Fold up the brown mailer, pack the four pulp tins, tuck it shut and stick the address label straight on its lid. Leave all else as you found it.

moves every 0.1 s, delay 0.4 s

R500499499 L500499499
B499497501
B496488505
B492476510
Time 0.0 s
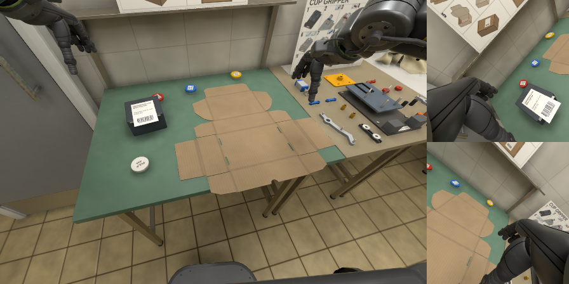C550 R558563349500600500492500600081t513490603i518589604m503590605r489590602l476588586e617524275 L430544347500600500508500400081t513510603i518411604m503410605r489410602l476412586e395501256

B488463514
B485453517
B482445521
B481440523
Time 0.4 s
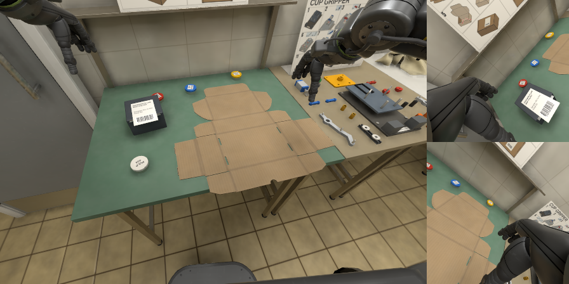C550 R558562349501600500492500600081t513490603i518589604m503590605r489590602l476588586e617524274 L430545347501600500508500400081t513510603i518411604m503410605r489410602l476412586e396501257

B480437524
B480436524
B481439524
B483444522
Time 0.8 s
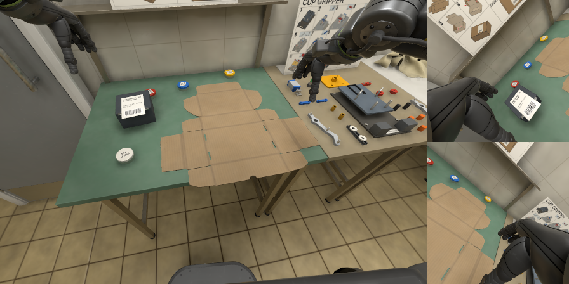C550 R558563349500600500492500600081t513490603i518589604m503590605r489590602l476588586e614524275 L430544347500600500508500400081t513510603i518411604m503410605r489410602l476412586e393500258

B485452518
B487462514
L496501499 B491474510
B495486506
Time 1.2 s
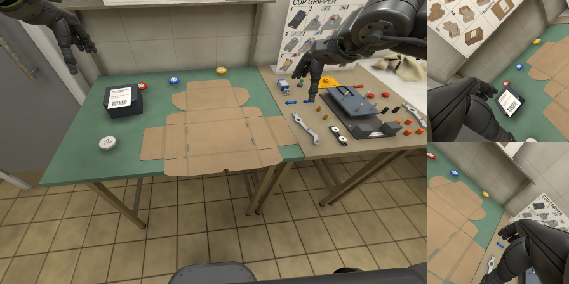C550 R558563349500600500492500600081t513490603i518589604m503590605r489590602l476588586e614524275 L430544347500600500508500400081t513510603i518411604m503410605r489410602l476412586e392501259

hold
hold
hold
hold
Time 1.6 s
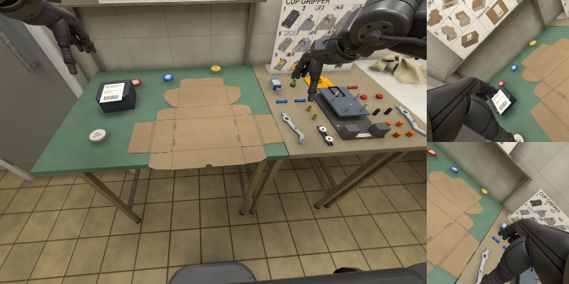C550 R557563349500600500492500600081t513490603i518589604m503590605r489590602l476588586e615524276 L429544347500600500508500400081t513510603i518411604m503410605r489410602l476412586e393501257

hold
hold
hold
hold
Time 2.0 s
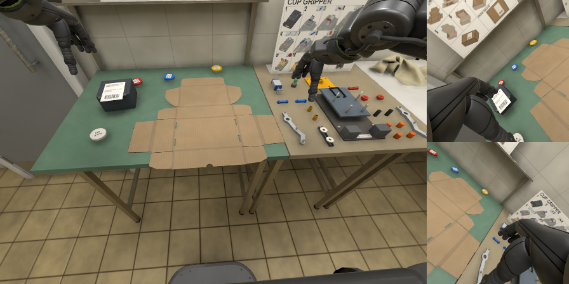C550 R558563349500600500492500600081t513490603i518589604m503590605r489590602l476588586e617524275 L430545347500600500508500400081t513510603i518411604m503410605r489410602l476412586e396501256

L499499499
R500495499e499495501 L500495498e501495501
R500487498e499488501 L500487498e501488501
R500478499e499480501 L500478499e501480501
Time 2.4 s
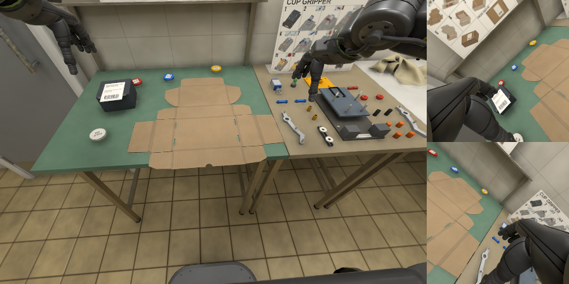C550 R558563349500600500492500600081t513490603i518589604m503590605r489590602l476588586e617524275 L430544347500600500508500400081t513510603i518411604m503410605r489410602l476412586e395501256

R500469499e499474501 L500470499e501474501
R500466499e499470501 L500466499e501471501
R500467499e499469501 L500467499e501470501
R500468498e499470501 L500468498e501470501
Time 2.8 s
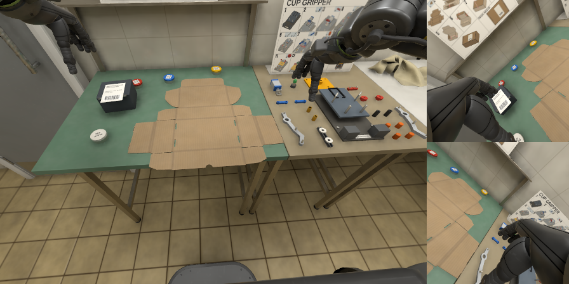C550 R558562349500600500492500600081t513490603i518589604m503590605r489590602l476588586e617524275 L430544347500600500508500400081t513510603i518411604m503410605r489410602l476412586e395501256

R500471499e499471501 L500471498e500471501
R500471499e499471501 L500471498e500471501
R500471499e499471501 L500471499e500471502
R500470499e499470501 L500470499e501471502
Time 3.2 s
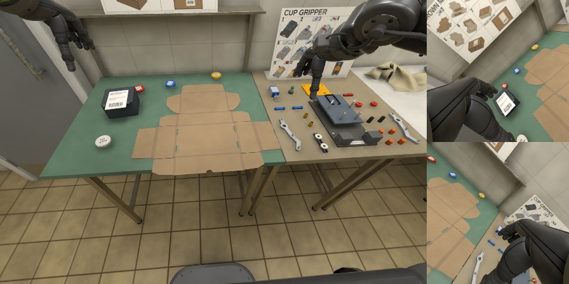C550 R558561349500600500492500600081t513490603i518589604m503590605r489590602l476588586e617525275 L430543347500600500508500400081t513510603i518411604m503410605r489410602l476412586e396502256

R500472498e500471501 L500473499e500472502
R500478498e500474501 L500479499e499474502
hold
hold
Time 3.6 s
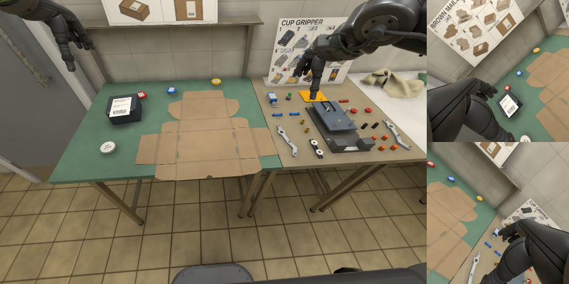C550 R558561349500600500492500600081t513490603i518589604m503590605r489590602l476588586e617525275 L430543347500600500508500400081t513510603i518411604m503410605r489410602l476412586e396502256

hold
L500498499
hold
hold
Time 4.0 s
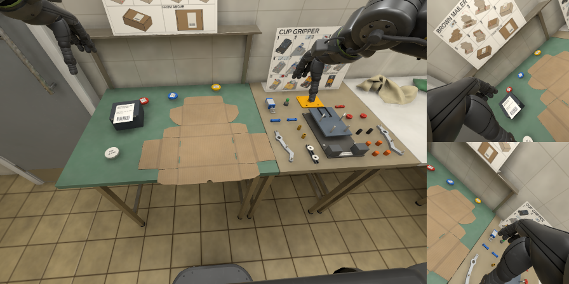C550 R558563349500600500492500600081t513490603i518589604m503590605r489590602l476588586e617524275 L430545347500600500508500400081t513510603i518411604m503410605r489410602l476412586e395501257

hold
R499499499
R496500498499500502500
R489503496497501508500
R479506493494503516500
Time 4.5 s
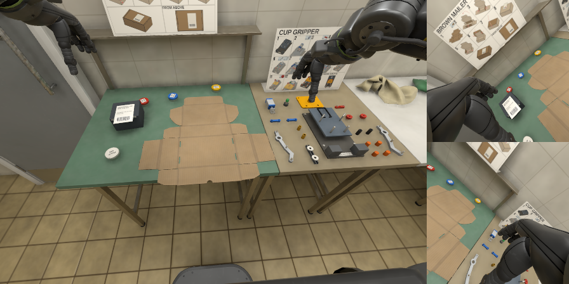C550 R558563349500600500492500600081t513490603i518589604m503590605r489590602l476588586e617524275 L430544347500600500508500400081t513510603i518411604m503410605r489410602l476412586e395501256

R467508489490505526500
R455507485485507536500
R445502481480511546500
R438494478473516555500
R436483479465521563500
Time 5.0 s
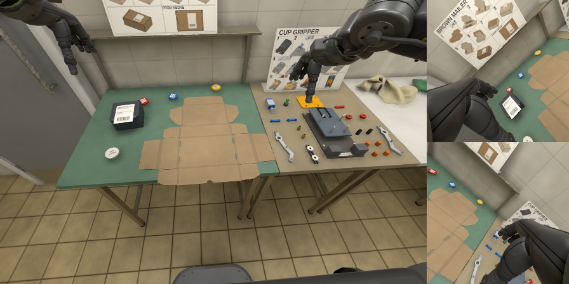C550 R555564348493600497493502600081t513490603i518589604m503590605r489590602l476588586e617525275 L430544347500600500508500400081t513510603i518411604m503410605r489410602l476412586e395501256

R438471483456527570500
R448459493447532575500
R463451507437538579500
R484448524427541581500
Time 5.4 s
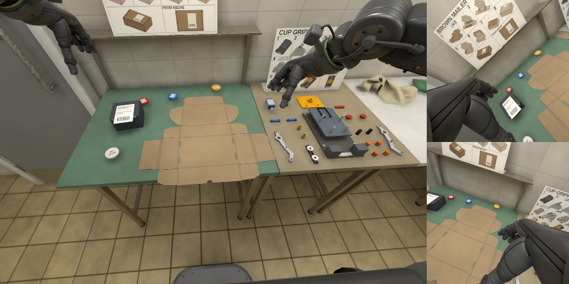C550 R538565342452586482499520598081t513490603i518589604m503590605r489590602l476588586e617529277 L430544347500600500508500400081t513510603i518411604m503410605r489410602l476412586e395501256

R505450540420543582500
R523448552416542582500
R534447556416540581500
R541451553416536580500
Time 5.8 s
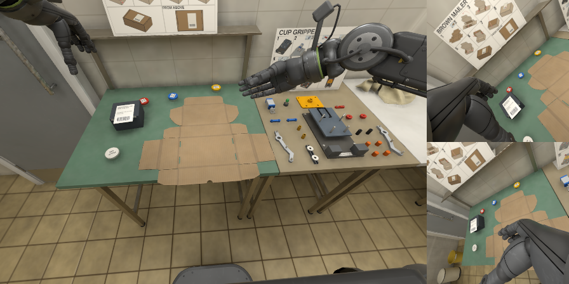C550 R519552339403514479494565575081t513490603i518589604m503590605r489590602l476588586e618536279 L430544347500600500508500400081t513510603i518411604m503410605r489410602l476412586e395501256

R542462545417533580500
R540476534419531580500
R536491522420530578500e494477501
R532511510421532577500e494477500
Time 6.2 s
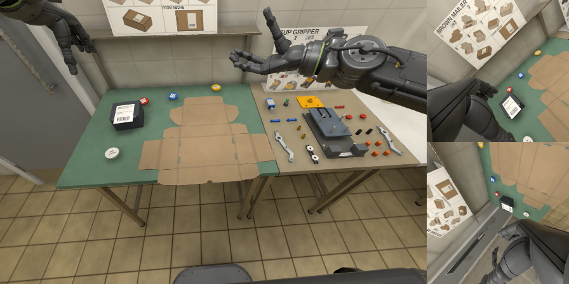C550 R524531358440442555436576511081t513490603i518589604m503590605r489590602l476588586e619540279 L430544347500600500508500400081t513510603i518411604m503410605r489410602l476412586e395501256

R530534499422536573500e495479499
R527552488425541567500e495482499
R524560477429544559500e496485499
R521558468435545551500e496487499
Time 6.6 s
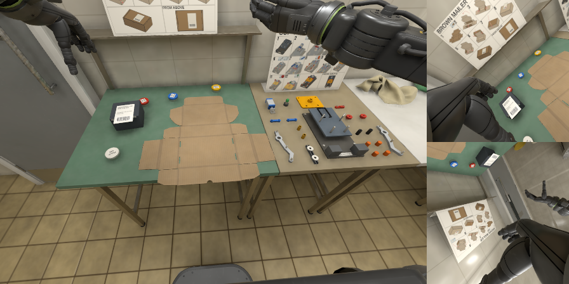C550 R537524370497482598401513499081t513490603i518589604m503590605r489590602l476588586e618535279 L430544347500600500508500400081t513510603i518411604m503410605r489410602l476412586e395501256

R518551462442545542500e497488498
R517544460450543532500e497489498
R519538462459539522500e498489496
R521530469469531512500e500490494
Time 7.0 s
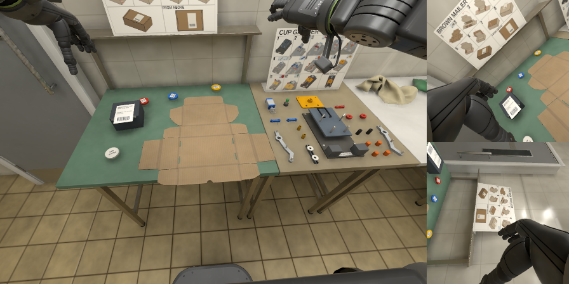C550 R547540368515566573423461551081t513490603i518589604m503590605r489590602l476588586e617529279 L430544347500600500508500400081t513510603i518411604m503410605r489410602l476412586e395501256

R521522478479522505500e500491494
R517515486487514501500e500494496
R511508492
hold
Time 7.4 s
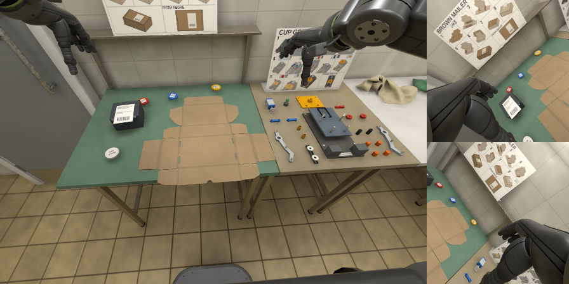C550 R552556355502598519472482594081t513490603i518589604m503590605r489590602l476588586e616526277 L430544347500600500508500400081t513510603i518411604m503410605r489410602l476412586e395501256

hold
R500500498
hold
hold
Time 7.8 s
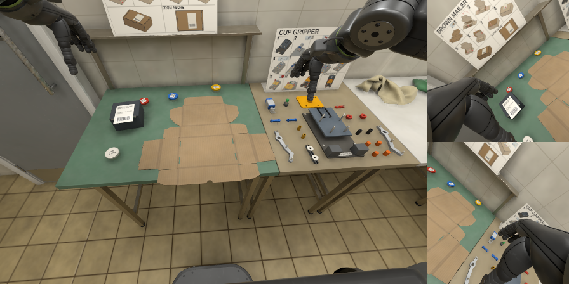C550 R558563350500600501491499600081t513490603i518589604m503590605r489590602l476588586e617525275 L430544347500600500508500400081t513510603i518411604m503410605r489410602l476412586e395501256

hold
hold
R500499498
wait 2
R500499498 L498499498
L491497497501498498500
L478495496502495495500e491505489
L460492493503490490500e484509480
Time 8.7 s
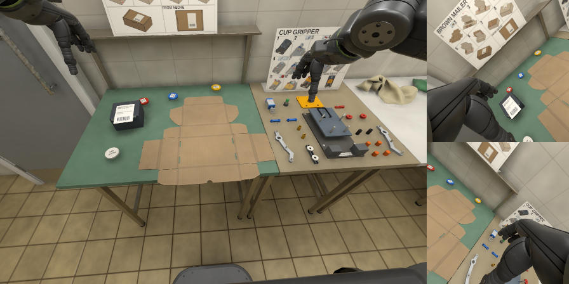C550 R558563349500600500492500600081t513490603i518589604m503590605r489590602l476588586e617524275 L430544347500600500508500400081t513510603i518411604m503410605r489410602l476412586e395501256

L442491489504486485500e477515470
L427493484505482478500e470525462
L416499479506480472500e465537456
L411509476508479466500e463550454
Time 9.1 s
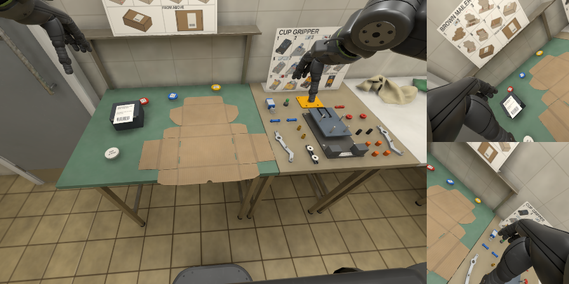C550 R558563349500600500492500600081t513490603i518589604m503590605r489590602l476588586e617525275 L426544346503600501510501401081t513510603i518411604m503410605r489410602l476412586e394501255

L415524476508480460500e463565458
L426541480509483455500e466580466
L446557490509487451500e472592480
L471571505509492451500e480598497
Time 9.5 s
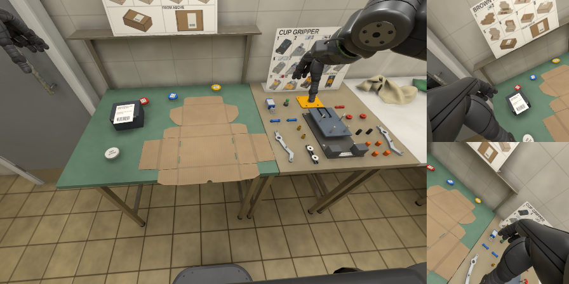C550 R558563349500600500492500600081t513490603i518589604m503590605r489590602l476588586e617525275 L405542342526596509529502404081t513510603i518411604m503410605r489410602l476412586e385508244

L500583522508500456500e492601518
L527593538508509469500e504598539
L552601549509520489500e516590559
L572608556511531512500e529578575
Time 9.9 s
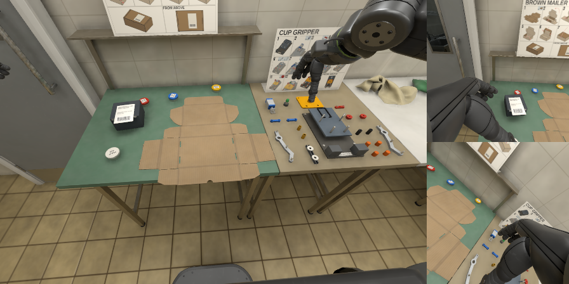C550 R558563349500600500492500600081t513490603i518589604m503590605r489590602l476588586e617525276 L382556338569567528545491411081t513510603i518411604m503410605r489410602l476412586e373539231

L583609554514540532500e539561583
L586603548517548546500e546543584
L581590539518552552500e549526579
L572574532519554553500e551513573
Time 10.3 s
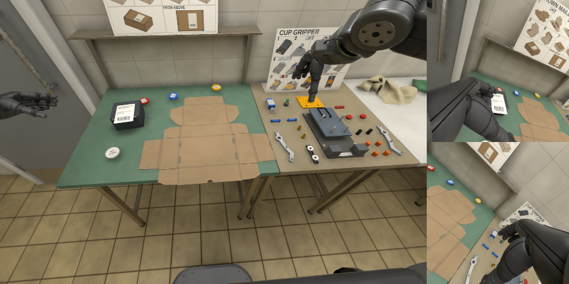C550 R558563349500600500492500600081t513490603i518589604m503590605r489590602l476588586e617524275 L390582348586546523532488406081t513510603i518411604m503410605r489410602l476412586e374562240

L561557526518553550500e550503566
L550541523517549545500e547496556
L540527519514544539500e542492546
L530516516512537532500e535490537
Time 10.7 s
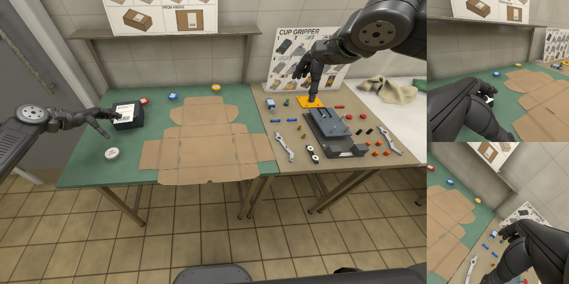C550 R558563349500600500492500600081t513490603i518589604m503590605r489590602l476588586e617524275 L415615362562578495483508402081t513510603i518411604m503410605r489410602l476412586e386579265

L521508512509528524500
L513504508506519516500
L506501504503510509500
hold
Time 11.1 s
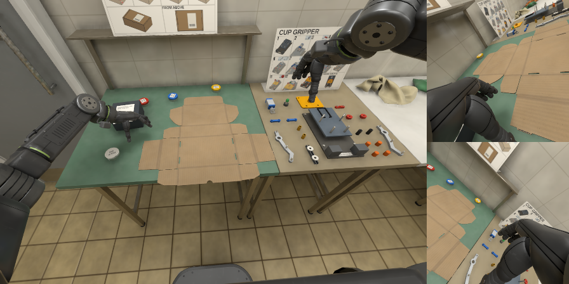C550 R558563349500600500492500600081t513490603i518589604m503590605r489590602l476588586e617525275 L430630370510599491429501430081t513510603i518411604m503410605r489410602l476412586e403579286

hold
hold
hold
hold
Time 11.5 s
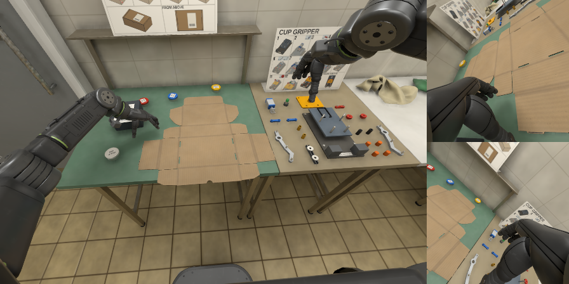C550 R558563349500600500492500600081t513490603i518589604m503590605r489590602l476588586e617524275 L433631373495600496419494442081t513510603i518411604m503410605r489410602l476412586e407577290

L500499498
L500498497
hold
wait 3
R498518508500493500500t500505501i500495501m500495500r500495500l500497502 Lt500495501i500505501m500505500r500505500l500503502
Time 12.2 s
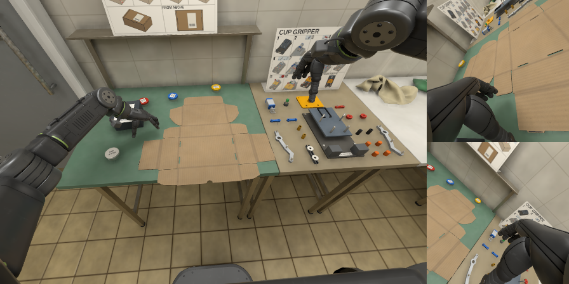C550 R558563349500600500492500600081t513490603i518589604m503590605r489590602l476588586e617525275 L433631373494600496418493443081t513510603i518411604m503410605r489410602l476412586e407577290

R497537517499486500500t500510501i500490501m500489500r500489500l500492504 Lt500490501i500510501m500511500r500511500l500508504
R496553525499480499500t500511501i500488501m500488500r500488500l500491504 Lt500489501i500512501m500512500r500512500l500509504
R496560528499478499500t500506500i500495500m500495500r500495500l500496502e492516522 Lt500494500i500505500m500505500r500505500l500503502
R496561529499477499500r500496500l500499501 Lr500504500l500501501
R496562529499477499500t500510500i500495500m500497500l500498501 Lt500490500i500505500m500503500l500502501
